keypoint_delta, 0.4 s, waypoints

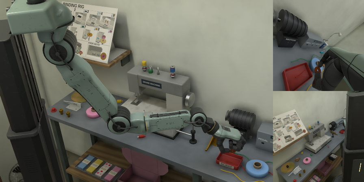R 352 1108 1235, 18 98 -13, 98 -18 -1, 11, tips 22 35 129, 23 75 131, 8 54 75, -13 51 68. Base. Camera 1205, -4 52 86, 100 9 0

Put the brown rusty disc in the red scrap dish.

R510540529513497499491500499t500507497i501492496m500500500r500500500 B500500500
